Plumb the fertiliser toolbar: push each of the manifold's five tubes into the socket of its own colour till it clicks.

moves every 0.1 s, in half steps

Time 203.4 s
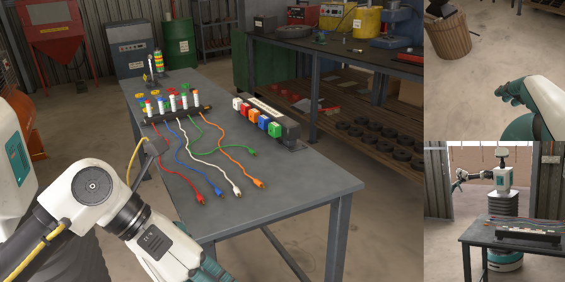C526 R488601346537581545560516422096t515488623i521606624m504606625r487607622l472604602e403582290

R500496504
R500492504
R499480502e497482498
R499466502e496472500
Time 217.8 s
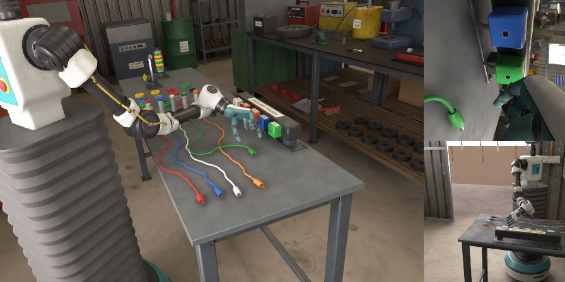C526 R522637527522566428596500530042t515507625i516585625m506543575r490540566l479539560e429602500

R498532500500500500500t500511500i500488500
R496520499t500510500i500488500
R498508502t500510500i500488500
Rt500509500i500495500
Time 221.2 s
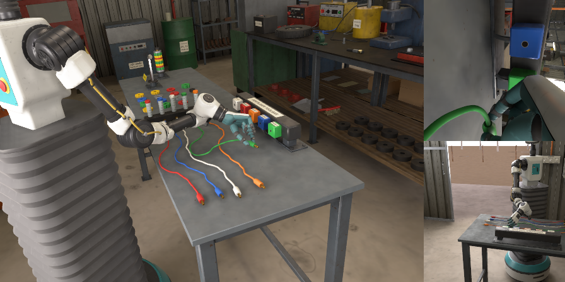C526 R522641527541565435584502554004t515532624i519559626m507544566r491540558l479540553e425607490

R492474497496462501500
R492474497498462502500
R492476497498462502500m500501498r500501499l500501499
R490478496498464502500
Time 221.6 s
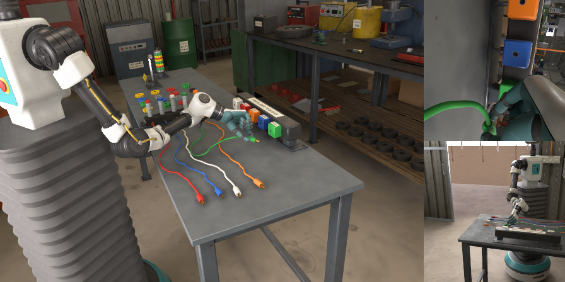C526 R521636527556564447566504575004t515532624i519559626m507544564r490541557l478541552e423609478

R491478495498464502500
R491478495498464502500t504520493r500502499
R491478495498462502500
R491478495498462502500
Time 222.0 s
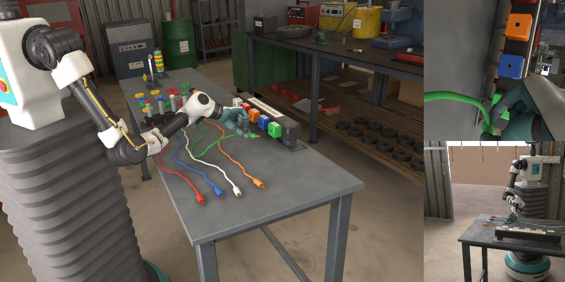C526 R520632526567563461546506588005t516532624i519559626m507545562r490543556l478542551e424608465

R491478495498464502500
R488480496498464502500
R488480496498462502500
R487480494498462502500
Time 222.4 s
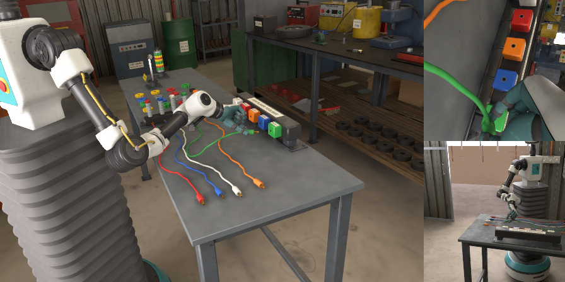C526 R518628526575563482517508598005t517532624i519559626m507545562r490543556l478542551e429603451

R489478494498462502500
R493478495498464502500
R500480500496464501500
R508486503495464503500
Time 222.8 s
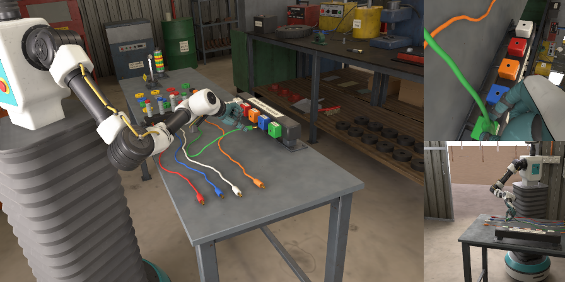C526 R517625525577564499493510599005t517532624i519559626m507545562r490543556l478542551e438591437

R515492506497466504500
R519496505498470502500
R519498505498474502500
R519500507500480502500t503520493
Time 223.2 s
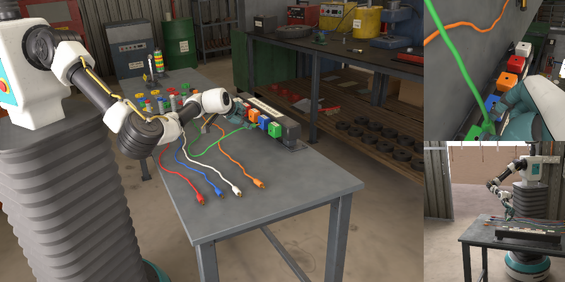C526 R521624526575565515470512595005t517532624i519559626m507545562r490543556l478542551e446581434

R521500509500488500500
R519500509500494500500
R513500508
R505498505
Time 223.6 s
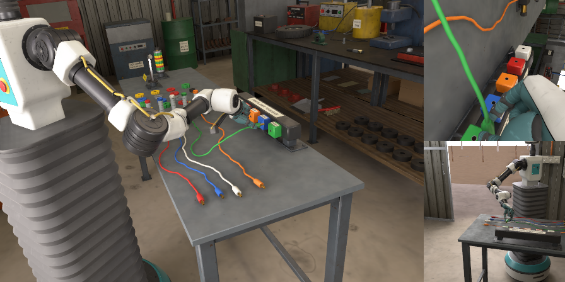C526 R525624528573565521462512592005t519532624i519559626m507545562r490543556l478542551e448582437

hold
hold
R498488502
R498482502
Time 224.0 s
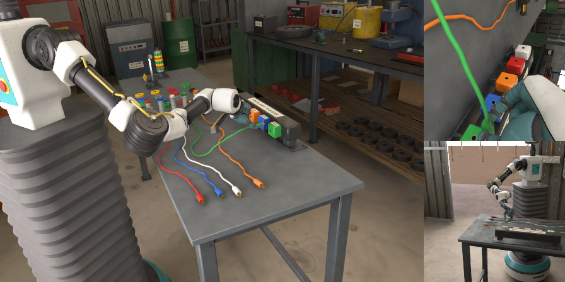C526 R526624529573565521462512592005t519532624i519559626m507545562r490543556l478542551e449581438

R498484502
hold
hold
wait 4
R498498502
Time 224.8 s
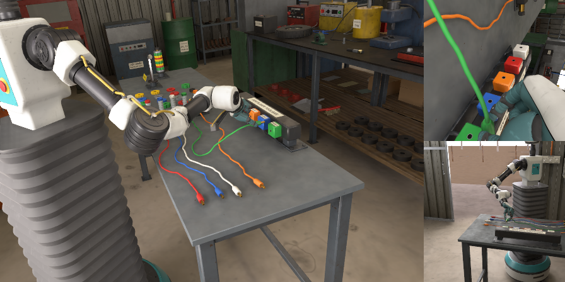C526 R526622529573565521462512592005t519532624i518559626m507545562r490543556l478542551e449580437

hold
hold
hold
R502510502500498500500
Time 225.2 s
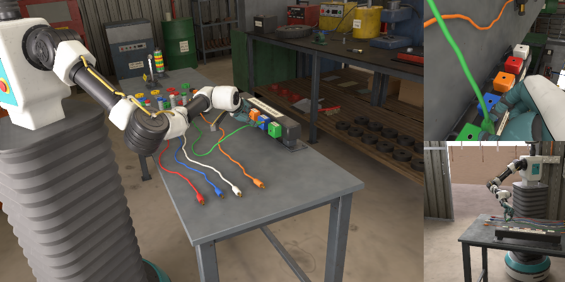C526 R526622529573565521462512592005t519532624i518559626m507545562r490543556l478542551e449580437

R507524505500496498500
R511534508500494498500
R511538508500492498500
R511534508500492500500
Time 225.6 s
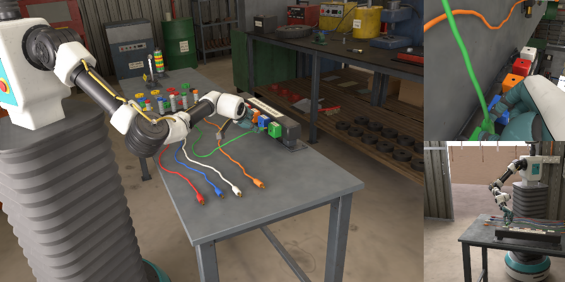C526 R528630530573564524459512590005t519532624i518559626m507545562r490543556l478542551e448586442

R509526507t500520493
R511514508500498498500
R511506506
R511500506
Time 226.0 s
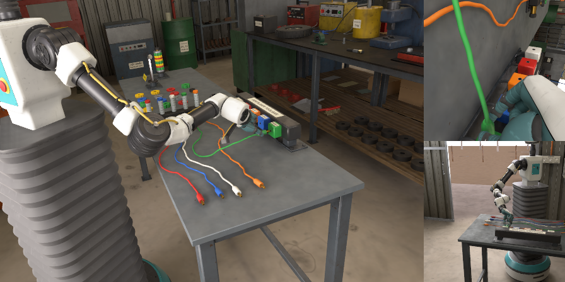C526 R531634531573564526457512589005t519532624i518559626m507545562r490543556l478542551e447588447

R509496505
R509496505
R511496506
hold
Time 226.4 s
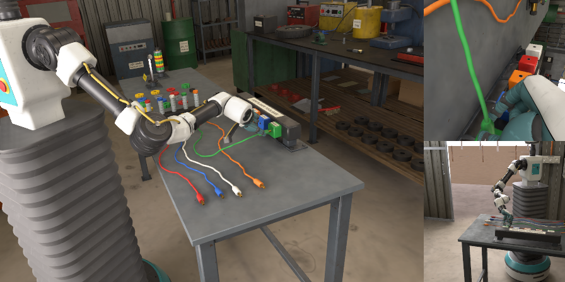C526 R533634532572564526457512589005t519532624i518559626m507545562r490543556l478542551e448589450

R504494503500500500500
hold
hold
R508496503t499524491i502476489
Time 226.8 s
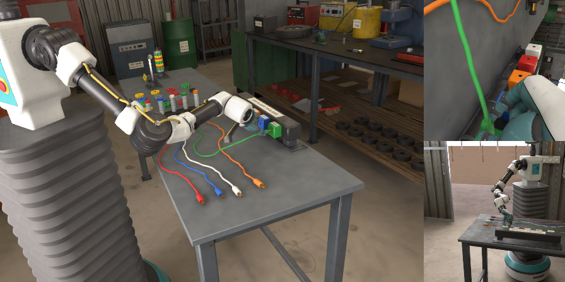C526 R534634532572564526457512589004t520532624i518559626m507545562r490543556l478542551e448589450

R512494504t501535483i505465480m500500501
R515492504t501537482i506464479
R515494504500498500500i508463479
R517492505500498498500t501537482
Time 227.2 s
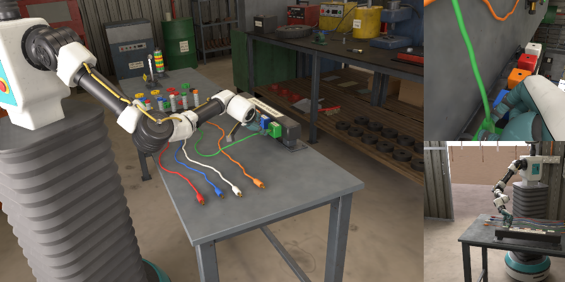C526 R535634533571565527456512589003t520534624i516559626m507545563r490543556l478542551e449589453

R521492505
R523494506
R525494506
R527494506
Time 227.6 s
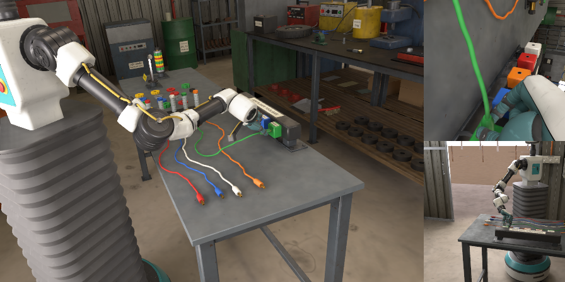C526 R536633533571565527455512589002t524536623i516560626m507545563r490543556l478542551e450589455

R527494508
R525494508500500498500
R515496506
hold
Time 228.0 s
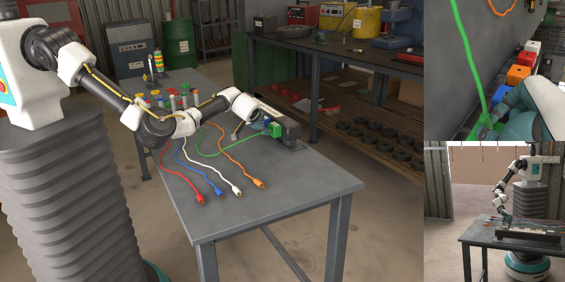C526 R538633533571565528455511588001t525536623i515560626m507545563r490543556l478542551e452588456

hold
R508496503
R502496502500500500500
R498496502
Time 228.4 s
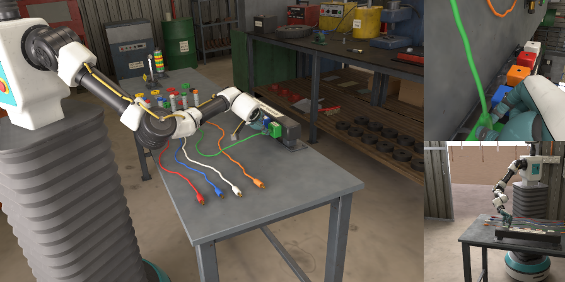C526 R538633533570565528454511588002t525536623i515560626m507545563r490543556l478542551e452588456

R492496499
hold
Rt496532484i507464480m500500499
Ri507465481
Rt497533483i508463480
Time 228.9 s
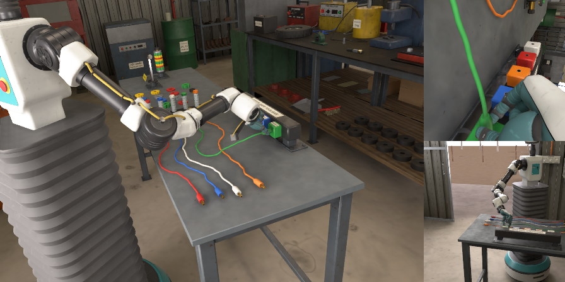C526 R538633533570565528454511588002t524535624i516560626m507545563r490543556l478542551e451588454

Rt497527488i506470486
R496496501t499510497i502489497
R498496502t500499500i500501500
Rt500497500i500503500
Rt500496500i500505500
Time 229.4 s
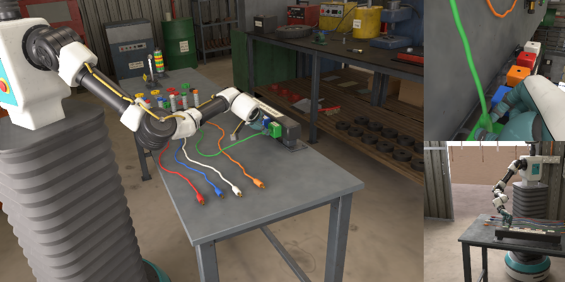C526 R538633533570565528454511588006t525532624i515563626m507545562r490543556l478542551e451588455

R490486498t495492500i500507499m500498504r500498504l500500503
R483474491t492493500i499505499m500499507r500499503l500499503
R475462478500506500500t492497500i499502499m500499505r500498507l501498506
R469460467500514500500m500500504r500499504l500499503
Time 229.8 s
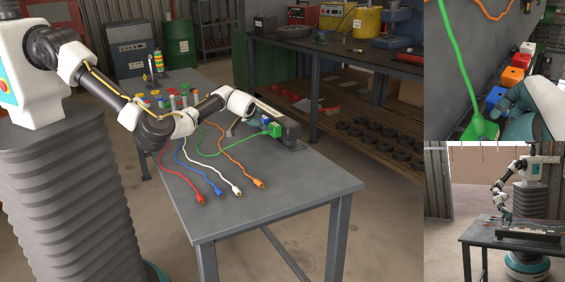C526 R535629531571565527456511589015t518526624i515568625m507543568r490542560l478540554e451585448

R466468456502524498500i500499500r500500504l500500503
R471478451502532498500t499500500m500500502r500500502l500500502
R477488452504536499500m500500502r500500502
R483494455504538499500m500500502r500500502
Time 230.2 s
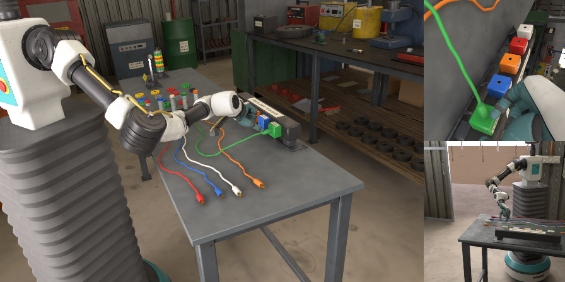C526 R529624519576564510479510597014t516526624i515568625m507543571r490541564l478540558e448578433

R486500459504538501500m500500502r500500502l500500501
R488502460502538498500m499500502r500499501
R490504458502538498500m499500502r500499501
R490502460502538498500l501499501
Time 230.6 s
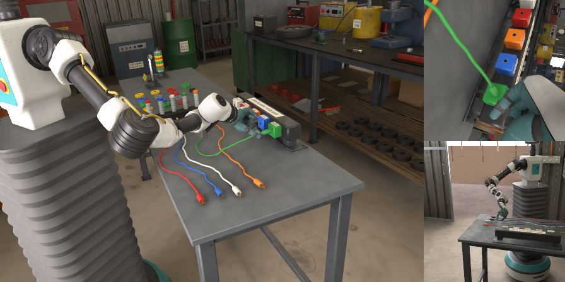C526 R527625509576564490506508600014t516526624i515568625m506543573r490540566l478540559e444577428

R492502462502538498500m500501502
R492502462502538498500
R492502460504538499500
R494502461504538499500
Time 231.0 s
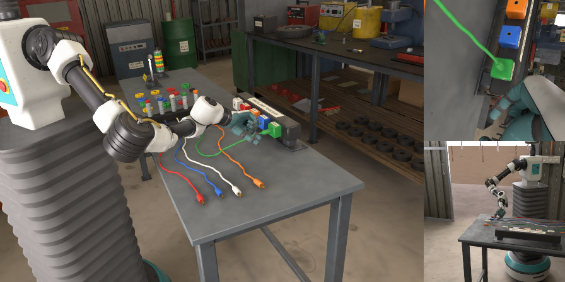C526 R525626500571564472533505594014t516526624i515568625m506543574r490540566l479539560e441579426

R494504463502536498500
R492504462500536498500
R492502462502536498500
R494502461502538498500
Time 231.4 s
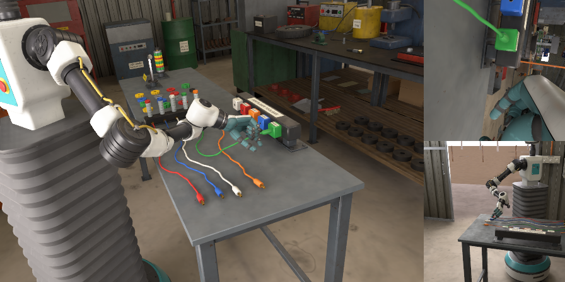C526 R524627491562564455557503582014t516526624i515568625m506543574r490540566l479539560e438582426

R494504459502538500500
R493508456502538500500
R495512457502536498500
R495516457500536498500
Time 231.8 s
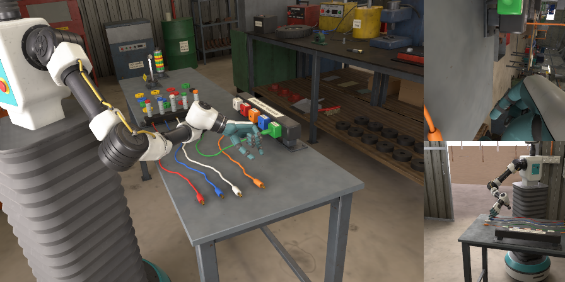C526 R522630481548565441577501564014t516526624i515568625m506543574r490540566l479539560e436586428

R494522463500532500500
R494526471500528500500
R497532481500520498500
R498532490500514498500
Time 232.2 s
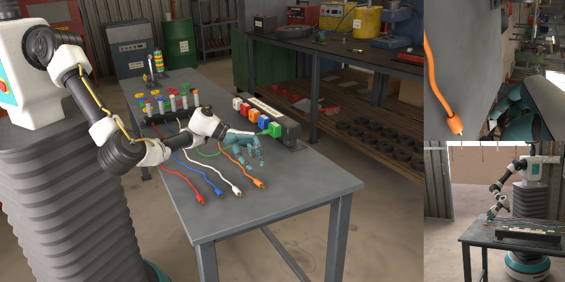C526 R521637474537565434587500549014t516526624i515568625m506543574r490540566l479539560e432592433

R499528496
R498520500500502500500
R498510502
R498502502
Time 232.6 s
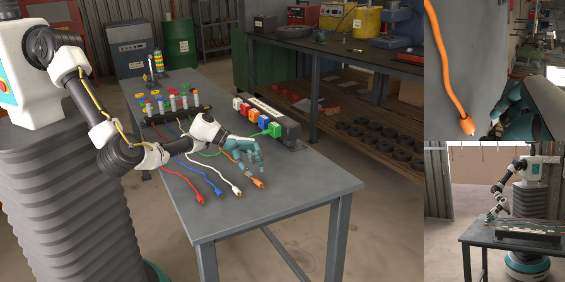C526 R521641474535566433588500547014t516526624i515568625m506543574r490540566l479539560e430596436

hold
hold
R500512502
R500526502
R497532504500502500500
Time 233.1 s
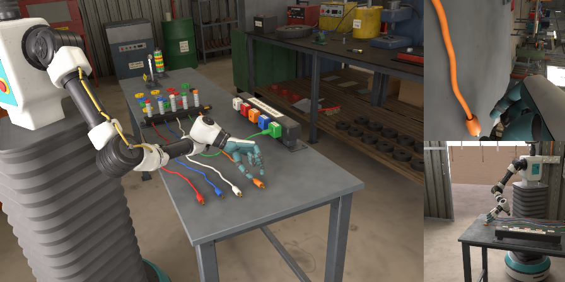C526 R521644474535565433588500547014t516526624i515568625m506543574r490540566l479539560e429597437

R497530504
R499522504
R500516502
R500506502
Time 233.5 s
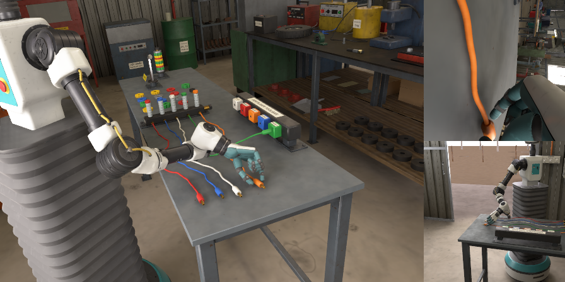C526 R521649474535566433589500546014t516526624i515568625m506543574r490540566l479539560e427600441

hold
hold
Rt499504500i500495500
hold
hold
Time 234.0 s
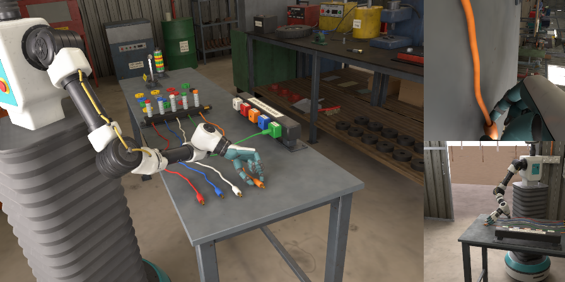C526 R521650474535566433589500546010t515529624i515564625m506543574r490540566l479539560e427600441

Rt500503500i500495500
Rt500503500i500495500
hold
Rt501503499i501496498
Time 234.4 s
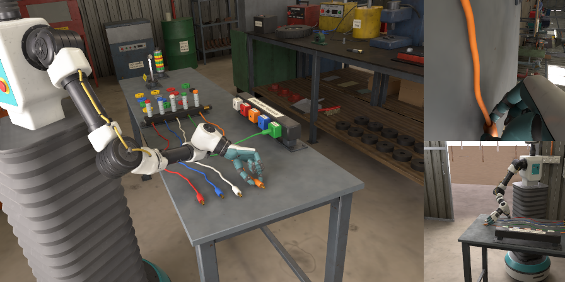C526 R521650474535566433589500546007t515531624i515561626m506544574r490540566l479539560e427600441

Rt501510497i502489496m500500497r500500498l500501498
Rt502518494i503483493r500500497l501500497
Rt502519493i503482493m500500497l501500497
R498494502m500500497r500500497l501500497
